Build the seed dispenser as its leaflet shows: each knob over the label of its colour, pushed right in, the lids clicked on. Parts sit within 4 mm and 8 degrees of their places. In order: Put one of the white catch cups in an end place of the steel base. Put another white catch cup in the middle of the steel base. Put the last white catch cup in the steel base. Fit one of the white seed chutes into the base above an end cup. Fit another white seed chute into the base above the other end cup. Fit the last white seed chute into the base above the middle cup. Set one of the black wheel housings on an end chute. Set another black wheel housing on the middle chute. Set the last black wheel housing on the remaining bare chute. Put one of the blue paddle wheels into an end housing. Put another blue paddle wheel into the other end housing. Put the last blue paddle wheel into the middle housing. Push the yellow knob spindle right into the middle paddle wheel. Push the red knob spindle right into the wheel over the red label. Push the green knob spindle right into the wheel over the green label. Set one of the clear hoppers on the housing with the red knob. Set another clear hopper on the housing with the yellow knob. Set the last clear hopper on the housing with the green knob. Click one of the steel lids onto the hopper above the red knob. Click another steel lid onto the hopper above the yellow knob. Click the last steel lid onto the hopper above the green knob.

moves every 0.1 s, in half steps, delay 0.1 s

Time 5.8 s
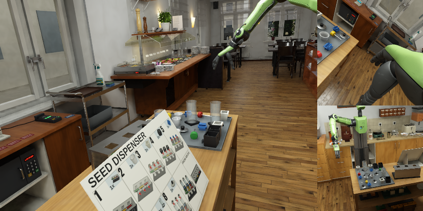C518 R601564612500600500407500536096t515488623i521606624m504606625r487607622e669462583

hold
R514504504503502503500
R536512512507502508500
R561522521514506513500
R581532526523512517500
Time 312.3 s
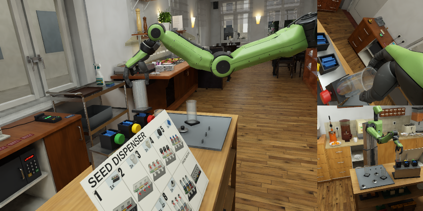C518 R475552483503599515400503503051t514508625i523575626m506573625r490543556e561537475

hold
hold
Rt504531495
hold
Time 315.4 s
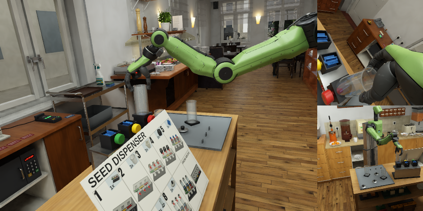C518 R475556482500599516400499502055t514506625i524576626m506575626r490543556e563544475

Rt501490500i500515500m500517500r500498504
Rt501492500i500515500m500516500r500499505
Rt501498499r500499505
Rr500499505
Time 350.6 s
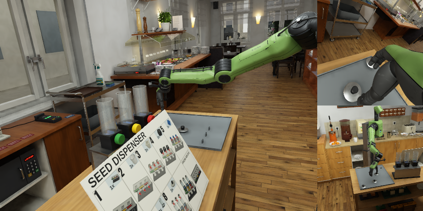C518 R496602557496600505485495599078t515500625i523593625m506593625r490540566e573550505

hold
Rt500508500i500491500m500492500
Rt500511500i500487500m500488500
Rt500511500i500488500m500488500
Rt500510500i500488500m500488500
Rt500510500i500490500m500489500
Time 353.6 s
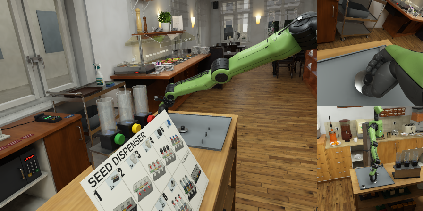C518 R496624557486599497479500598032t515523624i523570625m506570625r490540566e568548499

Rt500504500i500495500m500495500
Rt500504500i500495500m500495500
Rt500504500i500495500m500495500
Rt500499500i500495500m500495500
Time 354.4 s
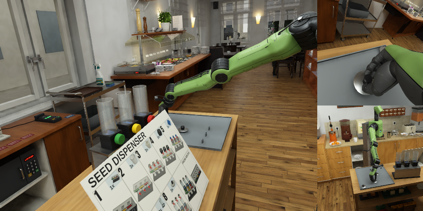C518 R496624557486599497479500598018t515527625i524558626m507560625r490540566e568548499

Ri500501499m500495500
Rm500495500
Rt500507499i500496499m499498499
Rt501518495i498491497m499494496r500500497
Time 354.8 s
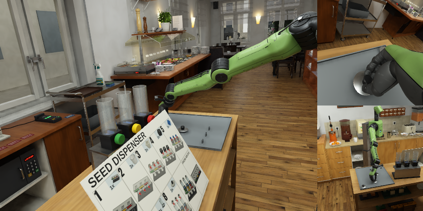C518 R496624557486599497479500598016t515526625i524559625m507556626r490540566e568548499

Rt502527491i497486495m499490494
R501496498t503529489i497485494m499488493r500500497
R500484500500502496500m499488494r500500497
R497468501502504492500t503524492i498487495m499490495r500500497
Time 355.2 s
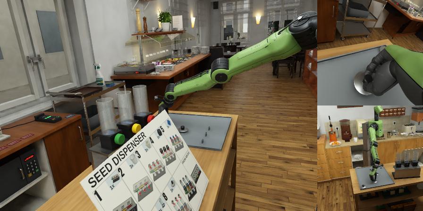C518 R496623557487599497479500598011t515530624i524557625m506555624r490540563e568548499

R497454501504506491500t502519494i498489496m499492496r500500497
R495436498508506493500r500500497
R496422494508506493500
R491412485505502494500r500501497
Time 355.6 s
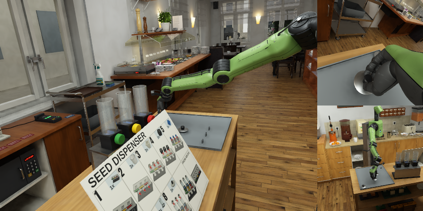C518 R496614557493600501483498598011t515530624i524557625m506555624r490540559e570550501

R485410471502498495500t503522493i497487495m500491496
R476412452499492493500t503524491i497486494m500490495
R468408435494488493500t503527490i496484494m500488495r500501499
R463406423491484496500t503524492i496486495m499490496
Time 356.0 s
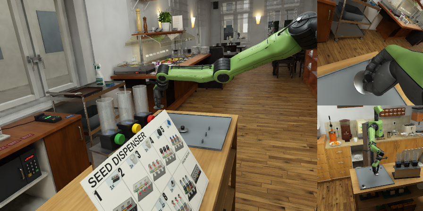C518 R492595550497600502480497598011t515530624i525557625m507555624r490541557e571549503

R462406419492482498500t502519494i497488495m499492496r500501499
R465406418491480500500i498488495r500501499
R467404419491478500500t503520494i498487495
R469404418492478503500t503519494i497488496
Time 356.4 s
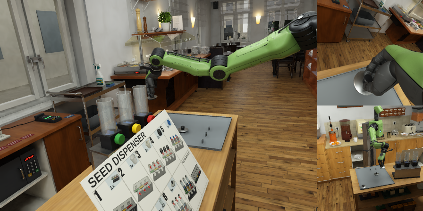C518 R485575533498600496467503594011t515530624i524557625m507555625r490543556e566545499

R472406417493476506500
R475406416495476506500t503521493i497488495
R477406417494476508500t502519494m499493497
R480414418494476508500
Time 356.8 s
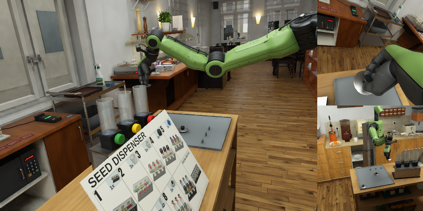C518 R478553513495599490449506586011t515529624i524557626m506555625r490543555e559539491

R484426424497476507500
R489444429498478508500
R492462430499480506500
R498482427502480505500
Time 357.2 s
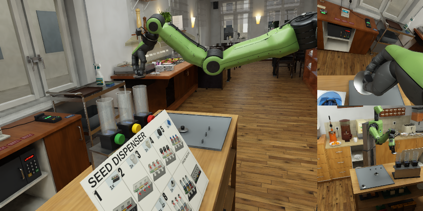C518 R476542500492599488438504578011t515529624i524557625m506555625r490543555e556536486

R504500420503478503500
R507512422504480502500
R508514431504482502500
R506508454501488503500
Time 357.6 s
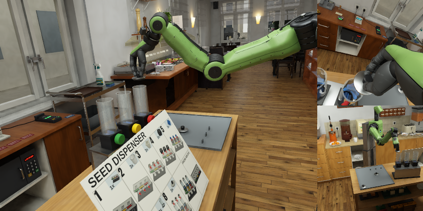C518 R477542483491599490426500567011t515529624i524557625m506555625r490543555e556542479

R501504478
hold
hold
R500498500
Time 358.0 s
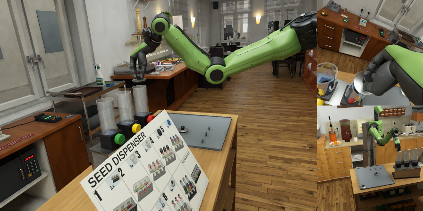C518 R477543480491599489424500565011t515529624i524557625m506555625r490543555e556543477

R500504500
R499512502502500501500
R498518504
R498518504
R499512502
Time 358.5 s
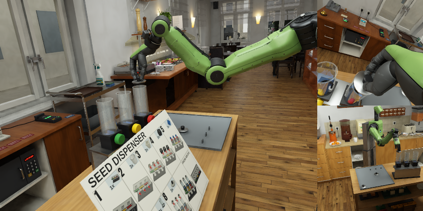C518 R477545480490599490424499565011t515529624i524557625m506555625r490543555e556545478

R500506500
hold
R501500498500500500500
hold
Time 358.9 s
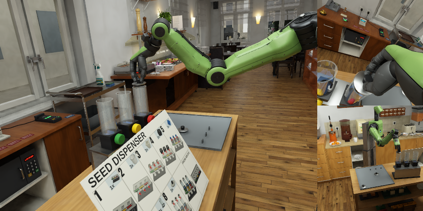C518 R476547480490599490425499566011t515529624i524557625m506555625r490543555e557546478

hold
R500504500t503519494i497487495m500494497
R500510500
R500512500500502500500
R502510501
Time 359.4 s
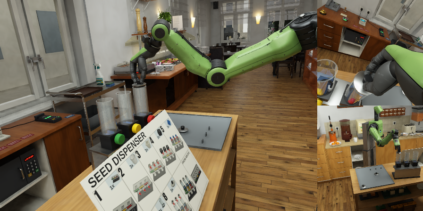C518 R476548481490599491425499566011t515529624i524557626m506555625r490543555e557546478

R503510499
R501512498
R500512500500502500500
R500518500t503522493i497485494m499493497
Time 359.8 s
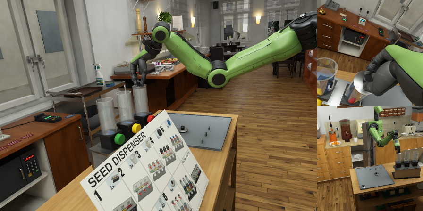C518 R477549481489599491425498567011t515529624i524557626m506555624r490543555e558548478

R498524499t503525491i496484493m499492496
R498528499t504527490i496483492m499491496
R498534499
R498536499t503527489i497486494m499489494
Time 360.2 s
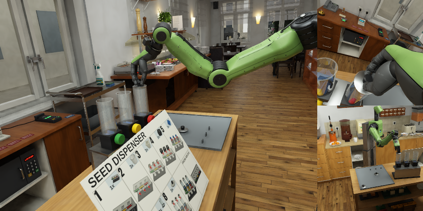C518 R477550480488599491426497567011t515530624i524557625m506555624r490543555e558548479

R497538501500502496500
R497536501
R495526502500500496500
R495518502
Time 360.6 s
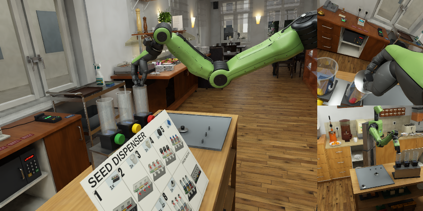C518 R477550480488599491426498567010t515532623i523559626m504554623r490543555e558548479

R495510502
R497504501
R497504501501498498500
hold
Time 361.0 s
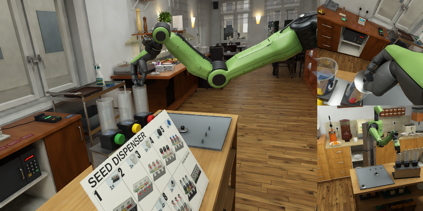C518 R477550480490599491425498567010t515531623i523559626m504554623r490543555e558548478

hold
R500500500
hold
hold
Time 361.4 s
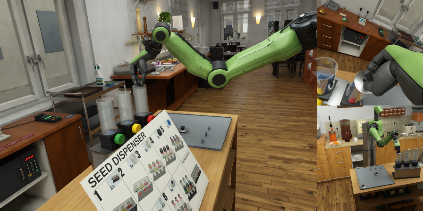C518 R477550480490599491425499566010t515531623i523559626m504554623r490543555e558548478

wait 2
Rt502517495i499489497m501493497
Rt500504499i500497499m500498499
Rt500499500i500501500m500501500
Rt500498500i499503500m499503500
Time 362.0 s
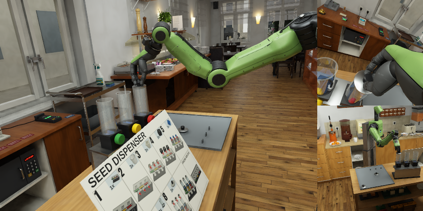C518 R477550480490599491425499566011t515530624i524559626m504554624r490543555e558548478

Rt500497500i499504500m500504500
Rt500495500i500507500m499508501r500500501
Rt500491500i500509499m501513501r500499505
Rm501513501r500499506
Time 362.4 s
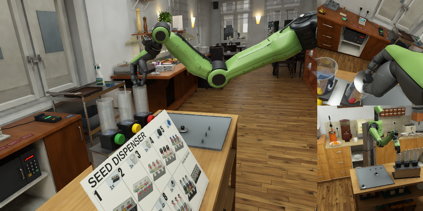C518 R477550480490599491425499566019t515527624i523564626m504558624r490543556e558548478

Rt500497501i500504500m501512502r500499505
Rm502508501r500499505
R498498499t500503500m502506501r500499504
R498490499t500502500m503504501r500499504
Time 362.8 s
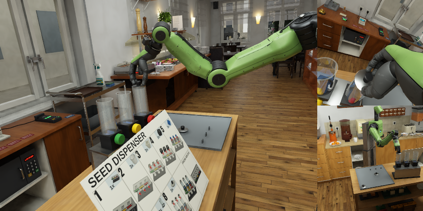C518 R477550480490599491425499566035t515521624i524571626m505571625r490541562e558548478

R498478499m502504501
R501464498497500501500t500505499i500497499m500498499r500500501
R502458501t500501500i500499500m499499500
R505464504t500501500i500499500m499498500
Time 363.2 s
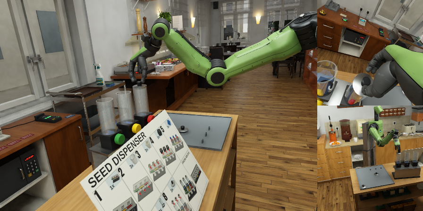C518 R477544480490599489425499566032t515525624i524569625m507575625r490540566e556544478

R510480511500504500500t501505499i500498499m499497499r500500498
R519498520500512500500t500499500i500501500m500497500r500499500
R530516531500518500500m500497500
R543534546503526499500r500500501
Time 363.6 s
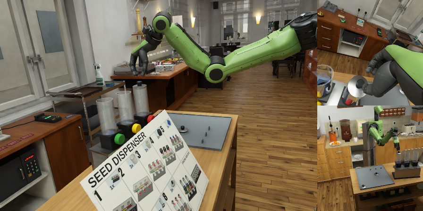C518 R479541483489599489427499569028t515527623i523568625m506572625r490540565e556543479

R552550555505530498500
R557568557508532497500
R558584555507532494500
R552596546506530492500
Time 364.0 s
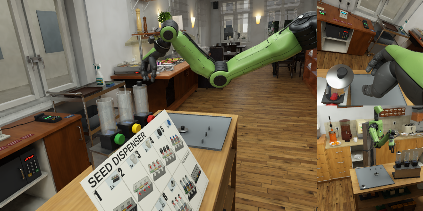C518 R489551493488599495443497582032t515524624i524570625m507570625r490540566e564551489

R548604540505526489500
R545608536505524489500
R545608536505524489500
R548606535504522491500
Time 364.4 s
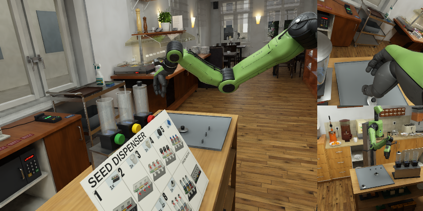C518 R500575503495600502462497592032t515524624i524570625m507570625r490540566e577562498

R548600535505520494500
R543590531504518495500
R538576526503516497500
R530560520503512497500
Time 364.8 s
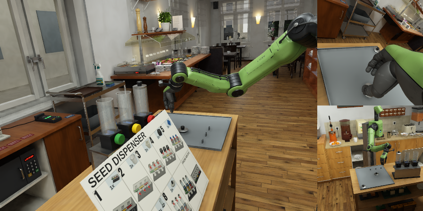C518 R510595510500600505476495597032t515524624i524570625m507570625r490540566e587568502

R522542514501508498500
R512522508501504498500
hold
hold
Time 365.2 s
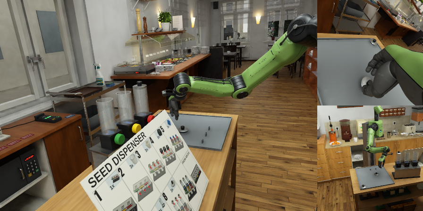C518 R514603513501600506480494598032t515524624i524570625m507570625r490540566e589570503

hold
hold
B500500498
B500500486
B500500470
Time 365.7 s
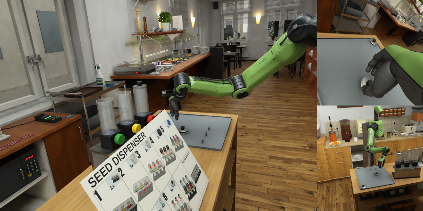C518 R515602514502600506481494598032t515524624i524570625m507570625r490540566e590569503

B500500460
B500500466
B500500483
hold
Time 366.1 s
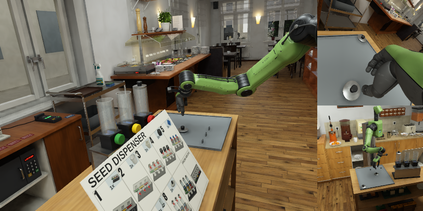C518 R524602528502600506490494599032t515524624i524570625m507570625r490540566e597569509

hold
hold
hold
hold
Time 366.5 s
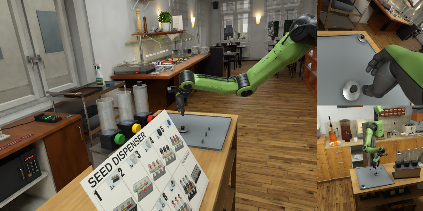C518 R523602527502600506490494599032t515524624i524570625m507570625r490540566e597569509

hold
hold
R498520499t500499500i500501500m500501500
R497544501497498501500
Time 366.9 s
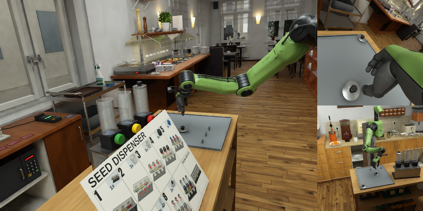C518 R523604527502600506490494599032t515523624i524570625m507570625r490540566e598570509

R500566500495498502500
R502574501495498502500
R503572499495500502500
R503560499495500502500
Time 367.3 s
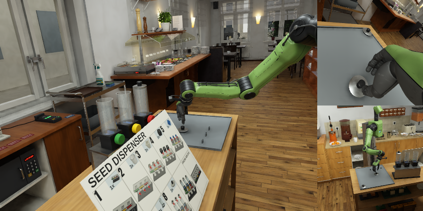C518 R523616527501600503489498599033t515523624i524571625m507571625r490540566e600573507

R503544499
R502528501497500501500
R500514500499500502500
hold
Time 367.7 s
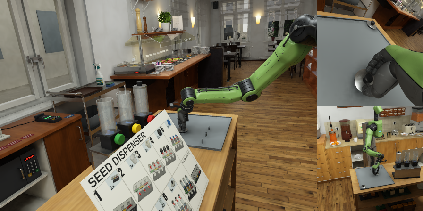C518 R524625527500600500489500599033t515523624i524571625m507571625r490540566e601575505

hold
hold
Rt500503500i500496500m500496500
Rt500504500i500495500m500495500
Ri500495500m500495500
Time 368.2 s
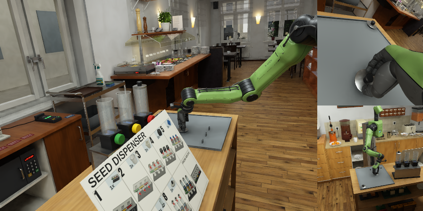C518 R523625527500600500489500599029t515525624i524569626m507568625r490540566e601575505

Rt500503500i500494500m500495500
Rt500503500i500494500m500495500
Ri500494499m500495500
Rt500503500i500493499m500495500
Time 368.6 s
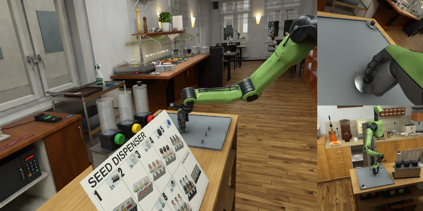C518 R524625527500600500489500599020t515528624i524564626m507563625r490540566e601575505

Rt500503500i500494500m500495500
Rt500504500m500495500
Rt500499500i500499500m500499500
Rt501510497i499495498m499495497r500500499
Rt502521493i498491496m499491495r500500497
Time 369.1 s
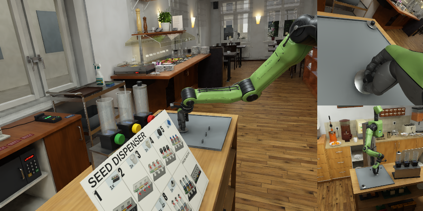C518 R523625527500600500489500599014t515529624i524559626m506559625r490540566e601575505

R501500498t503528489i497487494m499488493
R500486500m499489495r500500497
R499468502503500499500t503526490i498486495m499488495r500500497
R497442501505500498500
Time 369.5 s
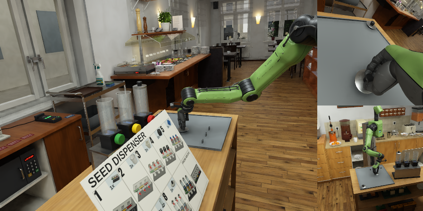C518 R524623527500600501489499599011t515532623i523559625m505558624r490540563e601575506

R496422498505500498500r500500497
R491410491505500498500
R483406488502498496500i496486494r500501497
R472408479498492495500
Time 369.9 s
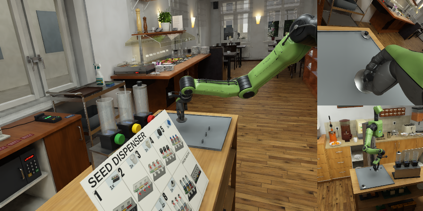C518 R522605526502600504488496599010t515532624i525558625m505557625r490541559e597570508

R461412471494486495500
R448410461489480495500r500501498
R440404453486476496500
R436402448487472499500
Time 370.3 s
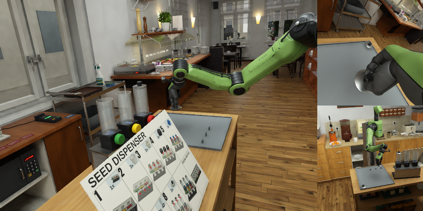C518 R513588520505600499478502597011t515532624i524559625m505557625r490542557e588566505

R436400448488468501500
R437400449488466503500
R438396448489466504500
R442396445489464504500
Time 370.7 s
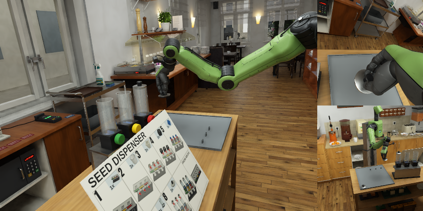C518 R500567509505599491456510589011t515532624i524559625m505557625r490542556e574557497

R444396444489464504500
R448398441491462505500
R446402436491460505500
R444414430493458506500
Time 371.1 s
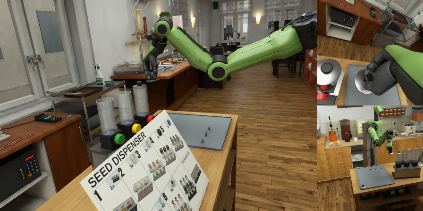C518 R489546497506599486433514573011t515532624i524559625m505557625r490542556e561543488

R442426425495458506500
R445450424499460506500t502525490i497485494r500501500
R448474426504462506500
R453502426507462508500
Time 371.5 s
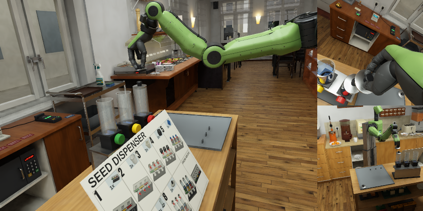C518 R477533482507599485414513550011t514532624i523559625m505557625r490543556e554528477

R455520425509462509500
R456534423511462509500
R459540422513462510500
R467538432511468509500
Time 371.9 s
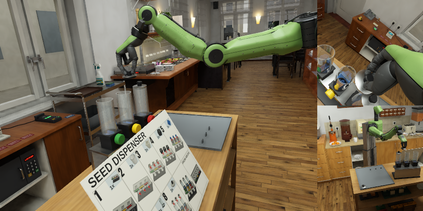C518 R467539465504600496402504522011t514532624i523559625m505557625r490543556e552527465

R475528449507476508500
R487514472504488506500
hold
hold
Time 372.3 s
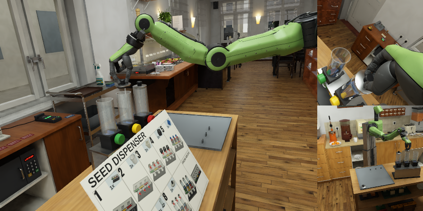C518 R463543458500600500401500511011t514532624i523559625m505557625r490543556e552529462

hold
R498508499497504501500
R497518501495508502500
R497522501
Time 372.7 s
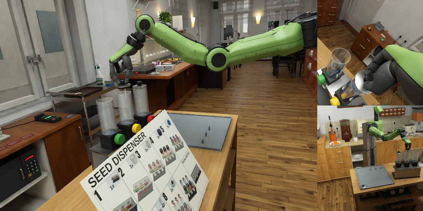C518 R463544458499600499401500513011t514532624i523559625m505557625r490543556e552529462

R499518502497504501500t501525490m501489495
hold
hold
hold
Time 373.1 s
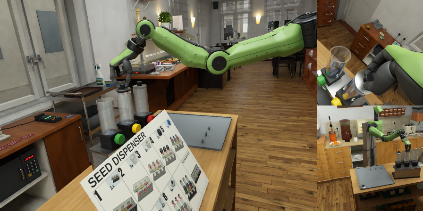C518 R463547458499600497401499516011t514532624i523558625m507558625r490543556e553532462

R500504500502498501500t501517495i498489496m499493497
R500510500504494500500
R500512500
R501510498t502518494
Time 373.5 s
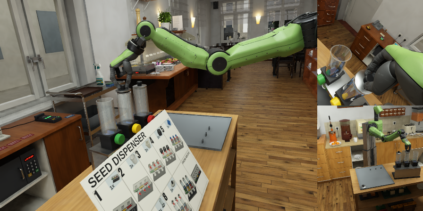C518 R463548459499600499401499513011t513531624i523558625m506558625r490543556e553533462

R501510498
R501512498
R500512500
R500516500t502519494m500492496
